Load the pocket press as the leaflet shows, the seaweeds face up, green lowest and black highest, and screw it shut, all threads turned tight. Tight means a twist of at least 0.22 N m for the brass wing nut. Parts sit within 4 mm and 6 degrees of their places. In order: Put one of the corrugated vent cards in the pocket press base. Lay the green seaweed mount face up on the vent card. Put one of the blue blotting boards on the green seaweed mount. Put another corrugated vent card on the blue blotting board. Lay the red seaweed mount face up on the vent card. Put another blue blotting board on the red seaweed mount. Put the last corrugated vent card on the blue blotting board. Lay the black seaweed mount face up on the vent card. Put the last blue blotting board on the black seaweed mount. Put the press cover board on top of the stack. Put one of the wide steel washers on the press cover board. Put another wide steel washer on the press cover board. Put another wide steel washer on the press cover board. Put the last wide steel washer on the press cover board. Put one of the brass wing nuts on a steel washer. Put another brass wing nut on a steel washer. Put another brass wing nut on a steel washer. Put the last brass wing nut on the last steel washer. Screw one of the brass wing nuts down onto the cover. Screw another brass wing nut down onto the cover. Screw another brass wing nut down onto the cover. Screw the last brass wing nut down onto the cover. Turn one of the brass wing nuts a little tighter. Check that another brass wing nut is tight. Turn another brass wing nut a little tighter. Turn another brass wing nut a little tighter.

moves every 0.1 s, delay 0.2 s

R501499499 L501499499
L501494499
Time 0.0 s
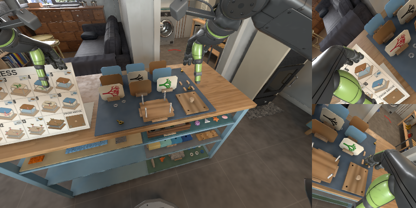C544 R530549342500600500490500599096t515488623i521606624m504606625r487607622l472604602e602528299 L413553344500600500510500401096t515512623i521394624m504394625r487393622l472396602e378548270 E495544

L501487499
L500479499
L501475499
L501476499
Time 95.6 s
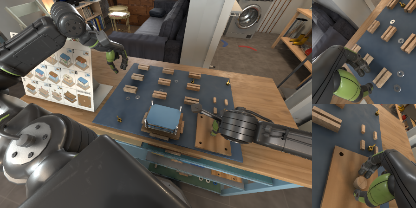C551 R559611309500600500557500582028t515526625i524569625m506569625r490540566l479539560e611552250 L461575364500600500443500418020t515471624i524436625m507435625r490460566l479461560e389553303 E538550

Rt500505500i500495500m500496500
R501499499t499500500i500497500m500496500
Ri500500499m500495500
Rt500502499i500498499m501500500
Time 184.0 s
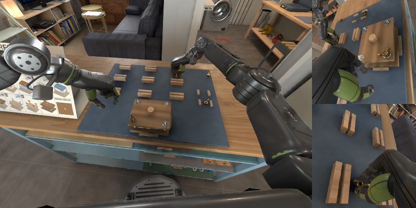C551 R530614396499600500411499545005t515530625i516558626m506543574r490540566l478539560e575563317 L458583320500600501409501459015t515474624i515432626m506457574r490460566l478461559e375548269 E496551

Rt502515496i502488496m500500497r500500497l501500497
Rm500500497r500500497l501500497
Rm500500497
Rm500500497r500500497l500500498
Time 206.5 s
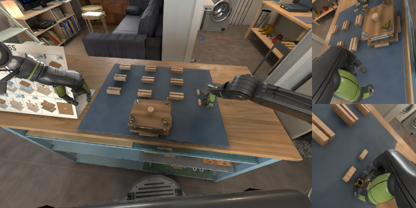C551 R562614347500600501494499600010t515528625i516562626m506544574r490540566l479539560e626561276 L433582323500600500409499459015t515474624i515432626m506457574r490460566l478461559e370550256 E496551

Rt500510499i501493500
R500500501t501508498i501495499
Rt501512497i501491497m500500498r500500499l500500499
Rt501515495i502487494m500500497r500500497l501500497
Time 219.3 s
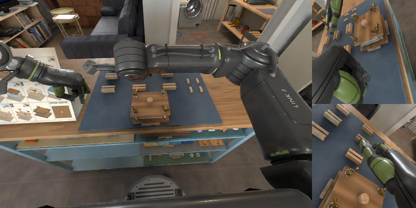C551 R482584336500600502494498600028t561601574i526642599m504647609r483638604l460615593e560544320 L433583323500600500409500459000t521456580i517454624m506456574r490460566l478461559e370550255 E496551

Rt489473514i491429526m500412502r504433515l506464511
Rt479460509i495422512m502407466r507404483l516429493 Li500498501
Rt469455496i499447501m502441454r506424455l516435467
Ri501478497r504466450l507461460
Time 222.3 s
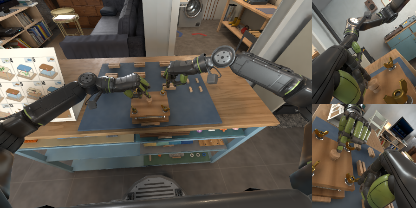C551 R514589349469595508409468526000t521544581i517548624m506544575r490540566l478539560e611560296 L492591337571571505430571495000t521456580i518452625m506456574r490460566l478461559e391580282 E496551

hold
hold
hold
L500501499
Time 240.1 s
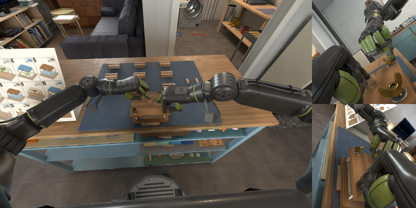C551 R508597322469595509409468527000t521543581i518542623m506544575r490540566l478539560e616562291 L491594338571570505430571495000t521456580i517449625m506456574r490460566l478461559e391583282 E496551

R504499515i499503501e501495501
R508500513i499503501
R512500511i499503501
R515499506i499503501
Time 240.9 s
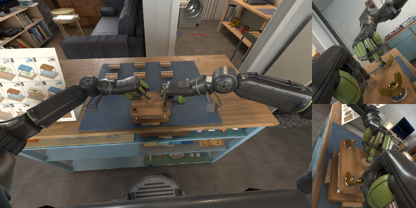C551 R512596329469595509409468527000t521544580i516552626m506544575r490540566l478539560e618561289 L492594338571570505430572495000t521456580i517449625m506456574r490460566l478461559e392583281 E496551

R500498500i501494498
R498494502
R497489502i501494498
R498486501i501495498
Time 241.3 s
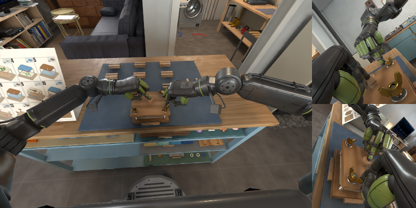C551 R514596328469595509409468527000t521544580i517551626m506544575r490540566l478539560e619560288 L492594338571570505430572495000t521456580i517449625m506456574r490460566l478461559e392583281 E496551

R499485501
R500489500i500499500
R500495500
hold
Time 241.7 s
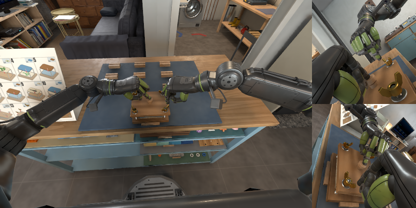C551 R513591329469595509409468527000t521544580i518545623m506544575r490540566l478539560e618559289 L491594338571570505430571495000t521456580i517449625m506456574r490460566l478461559e391583281 E496551

Ri500502501
L502507499
R497496501501497504500 L501501499500500501500
R492493503502494508500 L501493499
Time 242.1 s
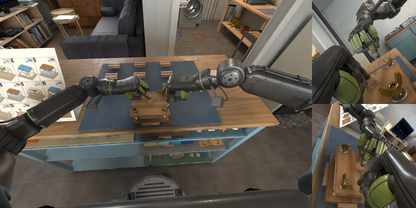C551 R513590329469595509409468527000t521544580i518547624m506544575r490540566l478539560e618559289 L491594338571570505430571495000t521456580i517449625m506456574r490460566l478461559e391583281 E496551

R487495506502491511500 L496488502500497504500i500502499
R482499507503489514500 L488486506499493509500
R481502507503489515500 L482490509498491513500i500499500
R481503506502489515500 L480494511497490514500e487465500
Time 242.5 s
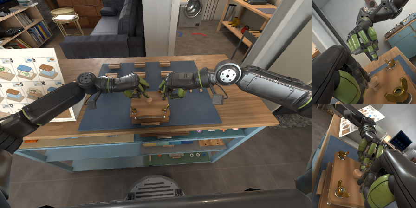C551 R507588331454588507413453515000t521544580i518547624m506544575r490540566l478539560e615564291 L489591339566575508426566491000t521456580i518454624m506456574r490460566l478461559e389577281 E496551

R481503507501488515500 L479497512497489514500i500499500
R481504508501488515500 L478498513497489514500i500499500
R485507506501491513500 L479498512496489515500
R490510503501494509500 L480498512496489514500i500499500
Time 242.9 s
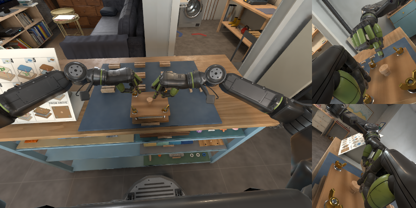C551 R499589334437578500422437502000t521544580i518547624m506544575r490540566l478539560e610575293 L481590344550586513417552478000t521456580i518455623m506456574r490460566l478461559e385567281 E496551

R495507501 L484500509497491511500
R498502500500499501500 L489504506498494508500
L494504503499497505500i500499500
hold
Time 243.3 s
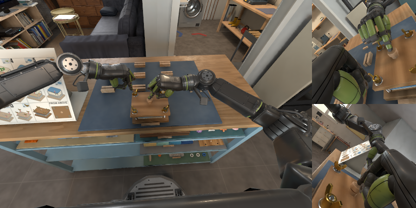C551 R495593336429570496430429496000t521544580i518547624m506544575r490540566l478539560e602585294 L472590348532594514414535463000t521457580i518455623m506456574r490460566l478461559e383556281 E496551

L500500499
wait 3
L501499499
R501499498 L502499499
hold
hold
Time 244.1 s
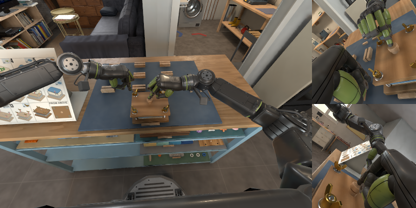C551 R495593336429570495430429496000t521544580i518547624m506544575r490540566l478539560e602585294 L471592349529595514413532462000t521457580i518455623m506456574r490460566l478461559e384555282 E496551

hold
R500500499
R500503499
R500505499
R500506499
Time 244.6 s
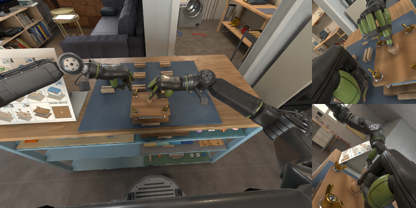C551 R495593335429570495430429496000t521544580i518547624m506544575r490540566l478539560e602585294 L472592349529595514413532462000t521457580i518455623m506456574r490460566l478461559e384555282 E496551

R500506499
hold
R499505499i500498499
hold
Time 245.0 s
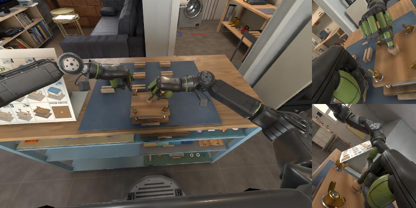C551 R495594336429570495430429496000t521544580i517549625m506544575r490540566l478539560e602586294 L471592349529595514413532462000t521457580i518455623m506456574r490460566l478461559e383555282 E496551

hold
Ri500499500 L499502499499500499500
R499507499 L499505499499499499500
L500508501
Ri500496499 L502509503
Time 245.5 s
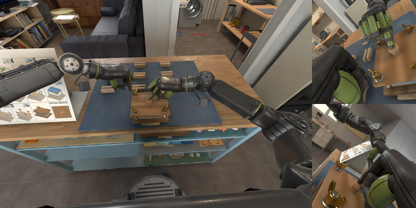C551 R495594336429570495430429496000t521544580i517549625m506544575r490540566l478539560e602587294 L471592349530595513414533462000t521457580i518455623m506456574r490460566l478461559e383556282 E496551

R499507500 L504506506
Ri501494498 L507502507e507497509
L511499505
R499507499 L513499503
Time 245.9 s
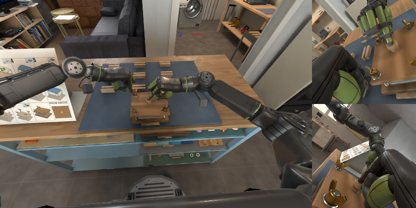C551 R495594336429570495430428496000t521544580i517551626m506544575r490540566l478539560e602587294 L472596351530595513414533461000t521457580i518455623m506456574r490460566l478461559e384557283 E496551

Ri501493498 L513499498
L511499493
R498507499i501492497 L509499488i499499500
Ri501491497 L507499486
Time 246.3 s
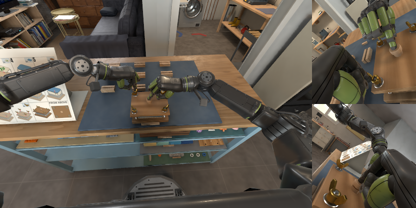C551 R495594336428570495430428496000t521544580i517552626m506544575r490540566l478539560e602587294 L477595352530595513414533461000t521457580i518456623m506456574r490460566l478461559e387555287 E496551

Ri501492497 L503500485i499498501
Ri501492497 L500500484i499498501
Ri501493497 L494500485i499496501
L490499488i499497501
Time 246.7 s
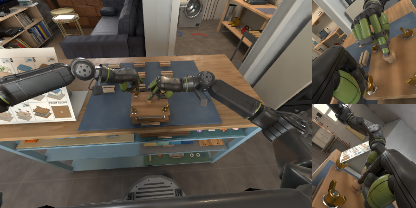C551 R495594336428570495430428496000t521544580i517549625m506544575r490540566l478539560e602587294 L480595347530594513414533461000t521456580i517454624m506456574r490460566l478461559e386554285 E496551

L486499494
Ri501494498 L486499499i499500500
L486500505i500503499
L488499510i500504499
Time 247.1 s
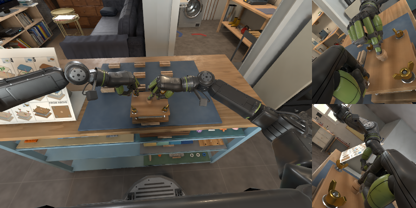C551 R495594336428570495431428496000t521544580i517549625m506544575r490540566l478539560e602587294 L477595343530594513414533461000t521456580i516445626m506456574r490460566l478461559e383555282 E496551

Ri501492497 L489499516
L491500521i500504499
L499500518i500503499e507499509
R500509499 L505500515i500502499e509499511
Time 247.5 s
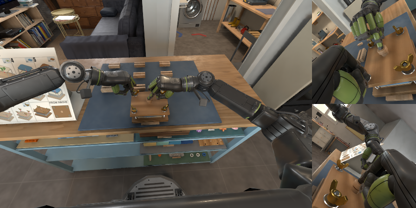C551 R495594336428570496430428496000t521544580i517550625m506544575r490540566l478539560e601587295 L472595346530595513414533461000t521456580i517451625m506456574r490460566l478461559e382556281 E496551

R500509499 L511499511e509498511
L514499506
L514500500i499497501
R500508499 L513500495i499496502
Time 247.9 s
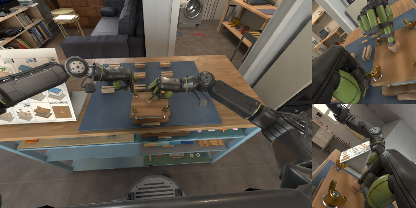C551 R495594336428570496430428496000t521544580i517549625m506544575r490540566l478539560e602587294 L474596352530594513414533461000t521456580i518458622m506456574r490460566l478461559e386556285 E496551

L511500490i499495502
L510500487i499495502
Ri501494497 L507499485i499495502
L502499484
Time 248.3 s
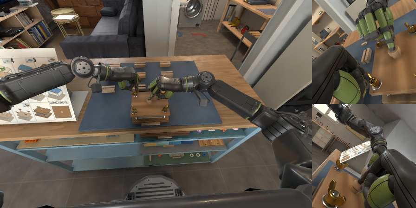C551 R495594336428570495430428496000t521544580i517549625m506544575r490540566l478539560e602587294 L478596351530594513414533461000t521456580i518455624m506456574r490460566l478461559e387555287 E496551

Ri501494498 L497500485
Ri501495498 L492500487i500499500
L488500491i500499500
Ri501493497 L486499497i500501500
